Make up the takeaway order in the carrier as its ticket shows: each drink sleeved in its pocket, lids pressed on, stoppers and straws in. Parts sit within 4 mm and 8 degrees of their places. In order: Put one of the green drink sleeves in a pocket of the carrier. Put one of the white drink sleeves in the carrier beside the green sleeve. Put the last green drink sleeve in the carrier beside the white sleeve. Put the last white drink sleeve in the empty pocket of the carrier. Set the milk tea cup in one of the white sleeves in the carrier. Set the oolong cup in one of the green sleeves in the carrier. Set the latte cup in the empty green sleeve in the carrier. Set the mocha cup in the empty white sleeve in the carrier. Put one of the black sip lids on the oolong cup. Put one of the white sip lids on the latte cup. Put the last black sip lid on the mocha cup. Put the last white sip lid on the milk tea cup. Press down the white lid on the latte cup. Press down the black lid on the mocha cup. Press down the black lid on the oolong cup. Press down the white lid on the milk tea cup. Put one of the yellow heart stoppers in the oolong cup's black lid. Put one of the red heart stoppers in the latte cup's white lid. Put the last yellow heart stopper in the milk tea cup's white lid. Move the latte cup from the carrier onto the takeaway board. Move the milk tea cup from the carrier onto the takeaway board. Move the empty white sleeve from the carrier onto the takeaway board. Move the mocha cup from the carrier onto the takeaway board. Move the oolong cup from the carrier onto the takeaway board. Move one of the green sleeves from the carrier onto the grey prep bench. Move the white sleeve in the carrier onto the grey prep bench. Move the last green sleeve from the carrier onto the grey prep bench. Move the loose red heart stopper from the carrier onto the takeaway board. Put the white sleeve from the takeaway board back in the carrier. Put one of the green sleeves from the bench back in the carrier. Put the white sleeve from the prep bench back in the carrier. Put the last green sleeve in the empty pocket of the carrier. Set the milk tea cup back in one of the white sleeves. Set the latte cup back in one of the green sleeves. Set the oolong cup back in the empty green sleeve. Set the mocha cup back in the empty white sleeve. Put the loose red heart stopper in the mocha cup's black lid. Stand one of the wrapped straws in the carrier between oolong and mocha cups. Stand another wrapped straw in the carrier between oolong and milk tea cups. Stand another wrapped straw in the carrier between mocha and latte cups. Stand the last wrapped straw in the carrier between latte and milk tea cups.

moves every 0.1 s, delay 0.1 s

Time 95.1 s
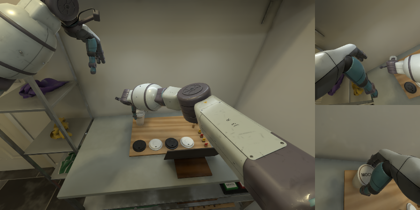C536 R464658439500600500546500589079t522508653i534608654m509607655e534566343 L432548393500600500511500401119t522514652i530370654m506370654e367559301

R516475492e527476507
R529474485e543475506
R540477481e554476504
R546482478e557479501
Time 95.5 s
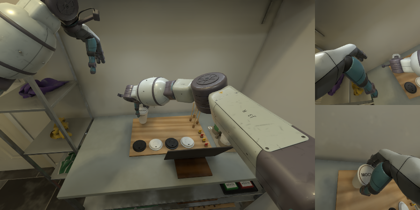C536 R470649435500600501546499589079t521508653i534608654m509607655e547557345 L432548393500600500511500401119t522514652i530370654m506370654e368559301

R549490476499501500500e557483498
R549492477e555485495
R550492478e554486492
R550492478e552487490
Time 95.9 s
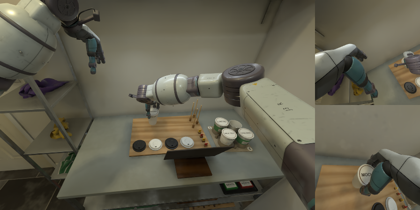C536 R493643425500600502546499589079t521508653i534608654m509607655e571549345 L432548393500600500511500401119t522514652i530370654m506370654e367559301

R550491479499501500500e550488487
R551492480e549490485
R552491482e548490482
R552493482498501500500e547492480
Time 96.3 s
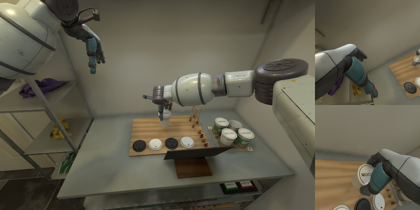C536 R515640416500600502547498588079t521508653i534608654m509607655e593544339 L432548393500600500511500401119t522514652i530370654m506370654e367559301

R551491485e545492478
R552492486e544493477
R553492488e543494475
R552491490500501500500e541495473
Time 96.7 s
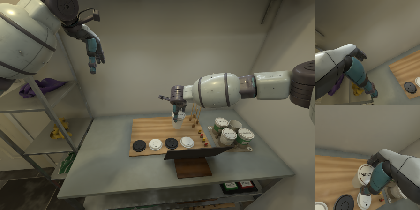C536 R538637410500600501548499588079t521508653i534608654m509607655e614540329 L432548393500600500511500401119t522514652i530370654m506370654e367559301

R552490493e538495472
R553491494e535496471
R554493495499501499500e534498470
R553491498e531498470
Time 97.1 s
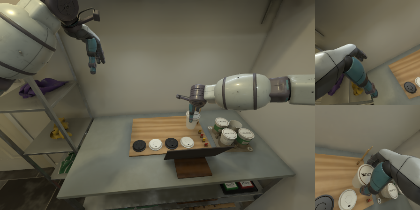C536 R561633407501600501549499587079t521508653i534608654m509607655e631538317 L432548393500600500511500401119t522514652i530370654m506370654e367559301

R553492500e528499471
R553492502e527500471
R553492503500501500500e524501472
R553492504e521501474
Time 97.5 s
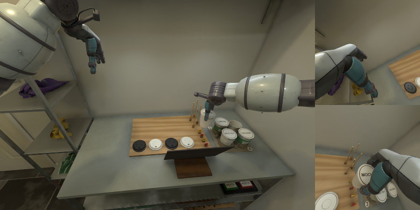C536 R584630407501600500549499587079t521508653i534608654m509607655e644538304 L432548393500600500511500401119t522514652i530370654m506370654e367559301

R552489507e518500475
R552493507e515503479
R553492509500501500500e513501481
R553494509e511502483
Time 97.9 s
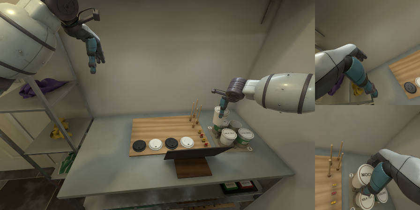C536 R608627410501600500550499587079t521508653i534608654m509607655e652539293 L432548393500600500511500401119t522514652i530370654m506370654e367559301

R552493511501501499500e509503486
R552496511e507502489
R551503510e505503492
R548507511501501500500e502503497
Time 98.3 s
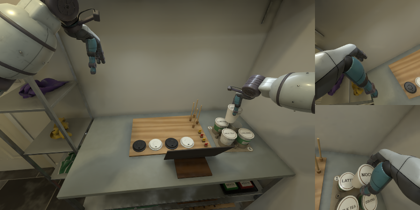C536 R631626414501600500551499586079t521508653i534608654m509607655e656540287 L432548393500600500511500401119t522514652i530370654m506370654e367559301

R537515510
R525523506
R511522503
R503515501
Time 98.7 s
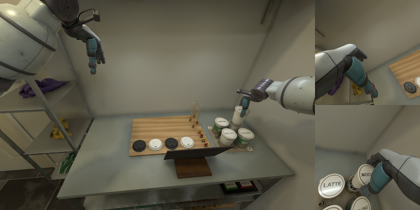C536 R646634418501600500551500586079t521508653i534608654m509607655e656542287 L432548393500600500511500401119t522514652i530370654m506370654e367559301

R499507499
hold
R499499499
hold
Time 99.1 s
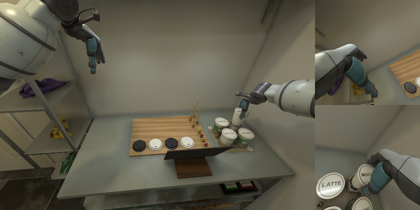C536 R646637418501600501551499586079t521508653i534608654m509607655e656544288 L432548393500600500511500401119t522514652i530370654m506370654e367559301

hold
hold
R500498500
hold
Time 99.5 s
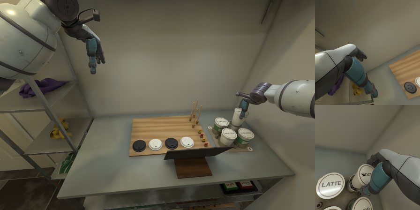C536 R646637418501600501551499586079t521508653i534608654m509607655e656544288 L432548393500600500511500401119t522514652i530370654m506370654e367559301

hold
hold
hold
R499499499
hold
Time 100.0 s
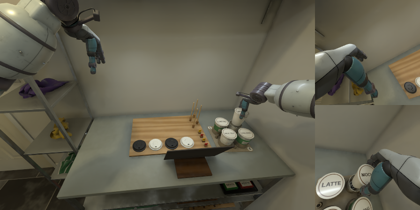C536 R646637418501600501551499586079t521508653i534608654m509607655e656544288 L432548393500600500511500401119t522514652i530370654m506370654e367559301

hold
hold
R499511501500500499500
R499523501499499498500
R499532500e493507512
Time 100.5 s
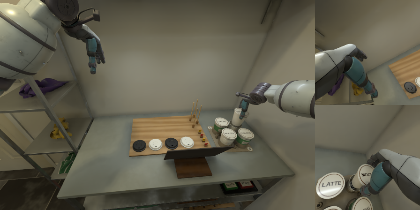C536 R646639418502600501551498586079t521508653i534608654m509607655e656544289 L432548393500600500511500401119t522514652i530370654m506370654e367559301

R500532501e493507511
R500531500e494509510
R500527499
R500520499
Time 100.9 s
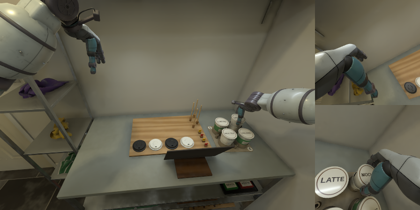C536 R645653418503600499551499586079t521508653i534608654m509607655e653548293 L432548393500600500511500401119t522514652i530370654m506370654e367559301

R500511500
R500506499
hold
hold
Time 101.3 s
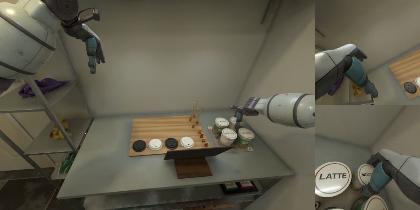C536 R646660418503600500551499586078t521508653i534608654m509607655e651550295 L432547393500600500511500401119t522514652i530370654m506370654e367559301

hold
R499501499t501505500i499497500m500498500
Rt500499500i500499500m500499500
R500500500i500501500m500501500
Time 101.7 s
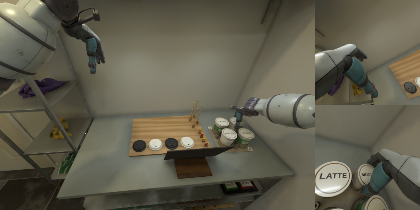C536 R645660418503600500551498586080t521508653i534609654m509608655e651551295 L432548393500600500511500401119t522514652i530370654m506370654e367559301

Rt500499500
Rt500499500i500501500m500501500
R500498500i500501500m500501500
R500489500t500495500i500505500m500505500
R499479499t500492500i500509500m500509500
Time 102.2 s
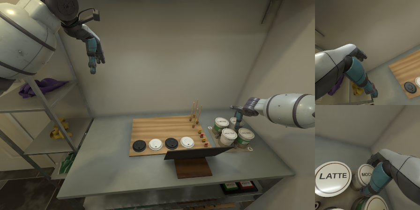C536 R646660418503600500551499586083t521506653i534610654m509609655e651550295 L432548393500600500511500401119t522514652i530370654m506370654e367559301

R494471498t500490500i499512500m500512500e505488492
R487470497t500491500i499508500m500510500e504487494
R472477495500499500500i500503500m500504500e503490495
R458490490t500498500e501496499
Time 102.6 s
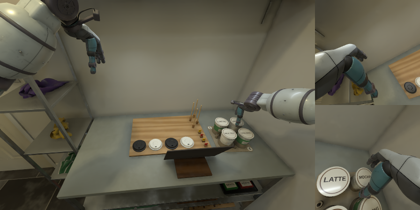C536 R643649418503600500551498586106t521496653i534623654m509622655e653546292 L432547393500600500511500401119t522514652i530370654m506370654e367559301

R450496490500499500500e498497503
R447501490500498500500e495498507
R446505489500498501500e493500510
R445507488500498501500e491501513
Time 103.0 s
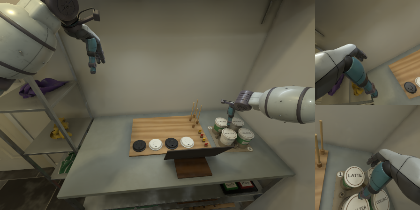C536 R623646413504600501549497587108t521494653i534622654m509622655e653545293 L432548393500600500511500401119t522514652i530370654m506370654e367559301

R445507488500498500500e489501515
R446507488500498500500e487501517
R446506489500498501500e485501519
R446507489499498501500e483502521
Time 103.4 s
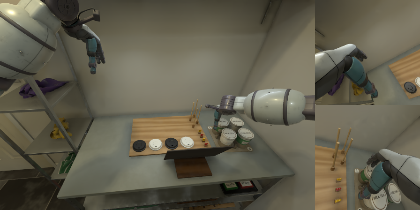C536 R599649408503600502546497588108t521494653i534622654m509622655e648546300 L432548393500600500511500401119t522514652i530370654m506370654e367559301

R446507488500498500500e481503522
R446507488500498500500e480504523
R446506489500498500500e477504524
R446507488500498500500e475505525
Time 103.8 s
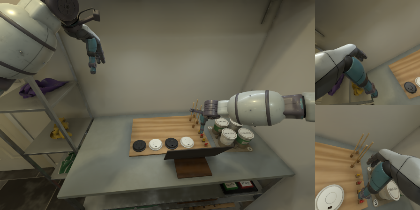C536 R575652403503600502544497590108t521494653i534622654m509622655e640547309 L432547393500600500511500401119t522514652i530370654m506370654e367559301

R445505489e473504524
R446508488500498500500e471506525
R446506489e469506524
R447507488500498500500e467508524
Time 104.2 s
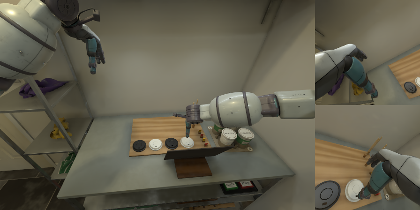C536 R551655398503600503542496591108t521494653i534622654m509622655e628549320 L432547393500600500511500401119t522514652i530370654m506370654e367559301

R446506489500498500500e465507523
R446507489500498500500e463508523
R446506489500498501500e462509521
R446507488500498501500e460510520
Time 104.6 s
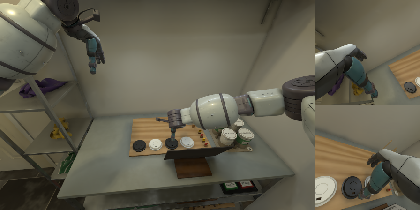C536 R527658393502600503539496592108t521494653i534622654m509622655e613552330 L432548393500600500511500401119t522514652i530370654m506370654e367559301

R446506489500498500500e458510518
R446507488500498500500e456511517
R446507488501498500500e456511515
R446507489501498500500e455512513
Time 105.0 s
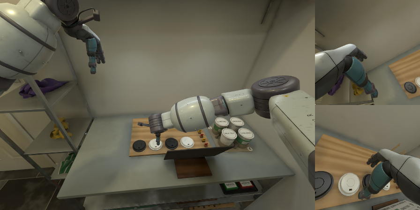C536 R503661388502600503537496593108t521494653i534622654m509622655e594557338 L432548393500600500511500401119t522514652i530370654m506370654e367559301

R446506489500498500500e454511511
R447507489500498500500e454511509
R452510490e457513506
R460512491501499501500e464514503
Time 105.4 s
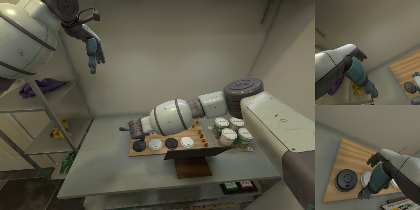C536 R480664382502600504534496594108t521494653i534622654m509622655e574562343 L432548393500600500511500401119t522514652i530370654m506370654e367559301

R475513494e476512500
R489513497
R497508499500499500500
R500503500
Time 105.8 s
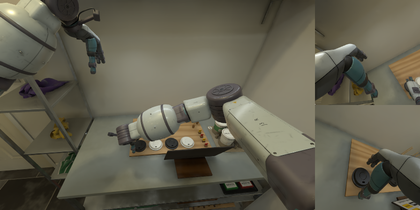C536 R468669380502600504533495594108t521494653i534622654m509622655e562567344 L432548393500600500511500401119t522514652i530370654m506370654e368559301

R500500501
hold
hold
hold
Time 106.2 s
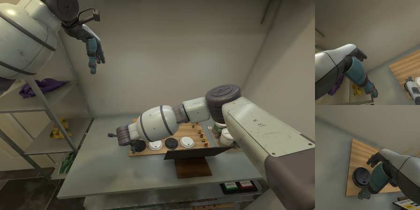C536 R467670380502600504533495594108t521494653i534622654m509622655e562568344 L432548393500600500511500401119t522514652i530370654m506370654e367559301

R500510501
R499520501500500501500
R498521497500499501500e495512499
R497514494501499500500
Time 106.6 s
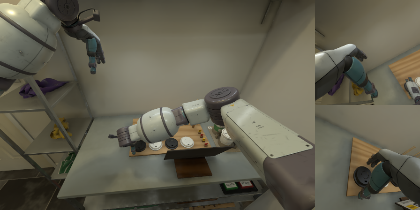C536 R467675380501600504533496594108t521494653i534622654m509622655e561571344 L432548393500600500511500401119t522514652i530370654m506370654e367559301

R495508490504500499500
R496505486505500498500
R496504487506500498500
R496504489506500498500e492512497
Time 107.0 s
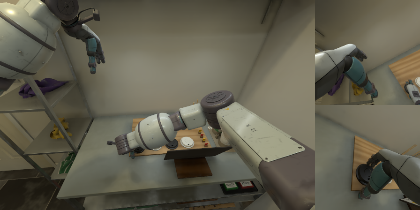C536 R465679376502600508532491594108t521494653i534622654m509622655e558574343 L432548393500600500511500401119t522514652i530370654m506370654e367559301

R497504493e496511497
hold
R501500501501500500500
hold
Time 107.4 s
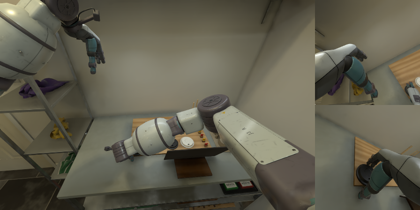C536 R464680374504599514532486594108t521494653i534622654m509622655e556577342 L432548393500600500511500401119t522514652i530370654m506370654e367559301

R500500499
Rt500503500i500498500m500499500
Rt500506500i500494500m500495500
Rt500509500i500491500m500492500
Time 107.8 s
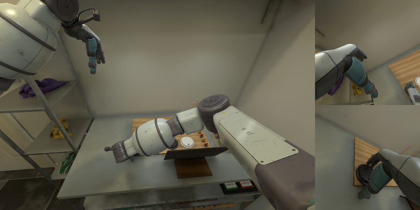C536 R464680373504599515532485594107t521494653i534622654m509622655e556577342 L432548393500600500511500401119t522514652i530370654m506370654e367559301

Rt500510500i500490500m500490500
Rt500511500i500490500m500490500
Rt500506500i500494500m500490500
Rt500501500i500499500m500500499
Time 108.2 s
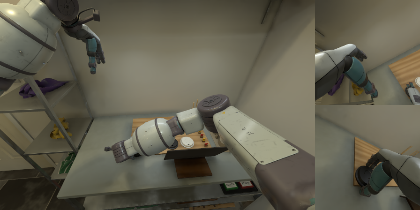C536 R464680373504599515532485594085t521505653i534611654m509611655e556578342 L432548393500600500511500401119t522514652i530370654m506370654e367559301

Rt500505500i499498500m500500499
Rt500507501
Ri500497500m500498500
Ri500496500m500497500
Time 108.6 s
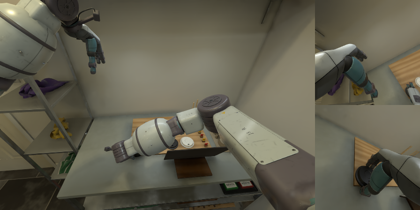C536 R464680373504599515532485594085t521506653i534610654m509611654e556577342 L432548393500600500511500401119t522514652i530370654m506370654e367559301

R500497500
R500493500
R501489500
R503486500
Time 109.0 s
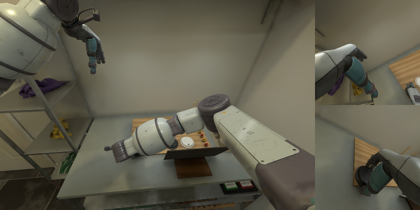C536 R464679373504599515532485594084t521506654i534610654m509611654e556577342 L432548393500600500511500401119t522514652i530370654m506370654e367559301

R511479500e513484503
R521472500e523478503
R535472500e536477501
R546477498499501500500e545479498
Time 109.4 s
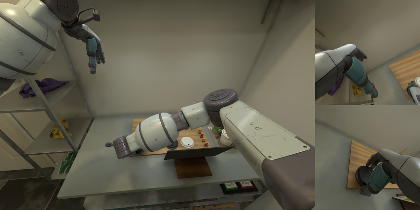C536 R470670373504599515532484594084t521506654i534610654m509610654e563570343 L432548393500600500511500401119t522514652i530370654m506370654e368559301

R552484498e550482495
R554487500e550484491
R554491500499501499500e550486488
R554493500e550487485
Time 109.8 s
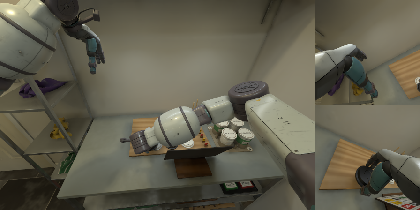C536 R491662373504599515532485593084t521506654i534610654m509610654e584562341 L432548393500600500511500401119t522514652i530370654m506370654e367559301

R554495499e550488483
R555495500500501500500e549488480
R555495501e549488477
R554494502e548487474
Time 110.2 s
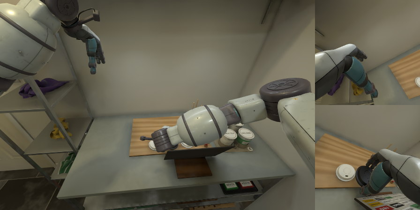C536 R515659373505599514533485593084t521506654i534610654m509610654e606557333 L432548393500600500511500401119t522514652i530370654m506370654e367559301

R554495501e546489471
R554494502500501499500e545488469
R554494503
R554495503500501500500e547504458
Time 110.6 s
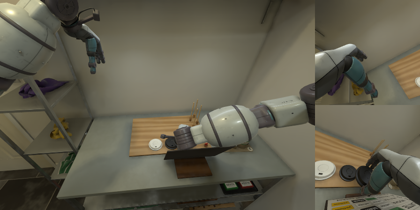C536 R539656374505599515534485593084t521506654i534610654m509610654e627552321 L432547393500600500511500401119t522514652i530370654m506370654e367559301

R554495504
R555495505500501500500
R554494506e534494459
R554495506500501500500e531493459
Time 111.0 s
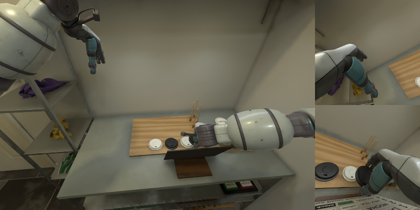C536 R563654376506599514535485593084t521506654i534610654m509610654e646552302 L432548393500600500511500401119t522514652i530370654m506370654e367559301

R553494506e527494460
R553495507e526501458
R554495508501501500500e523505458
R555495508
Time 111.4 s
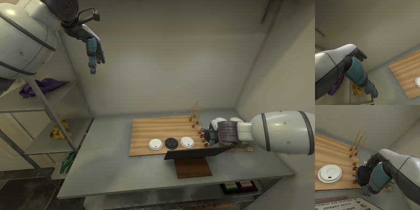C536 R587651379506599514535485592084t521506654i534610654m509610654e658550284 L432548393500600500511500401119t522514652i530370654m506370654e367559301

R554493510
R553495509500501500500
R553495509
R553494510
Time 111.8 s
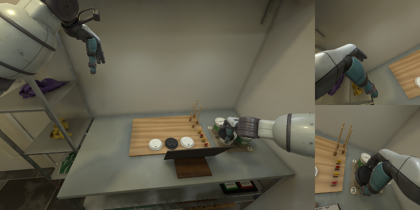C536 R610649382506599514536485592084t521506654i534610654m509610654e665551269 L432548393500600500511500401119t522514652i530370654m506370654e367559301

R553495510
R552496510501501500500
R547499509
R539503508
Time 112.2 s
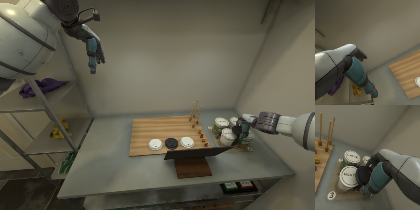C536 R634647387506599514537485592084t521506654i534610654m509610654e669551259 L432548393500600500511500401119t522514652i530370654m506370654e367559301

R525508505
R512511502
R504507501
hold
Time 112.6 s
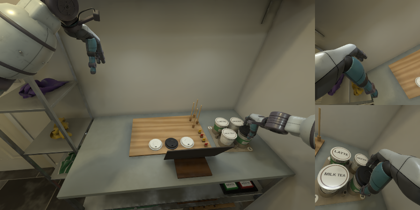C536 R646650389506599514537485592084t521506654i534610654m509610654e669551258 L432548393500600500511500401119t522514652i530370654m506370654e367559301

hold
hold
hold
hold
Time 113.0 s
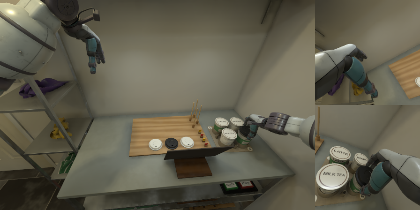C536 R646650389506599515537484591084t521506654i534610654m509610654e669551258 L432548393500600500511500401119t522514652i530370654m506370654e367559301

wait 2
R501506501498501503500e498498507
R502512502497502506500e497497511
R502511503498501504500
R501509501
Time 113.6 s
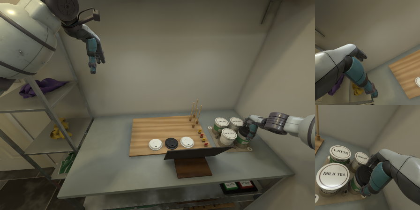C536 R646653390502599512539488591084t521506654i534610654m509610654e668551261 L432547393500600500511500401119t522514652i530370654m506370654e367559301

R501505500
R501507498
hold
hold
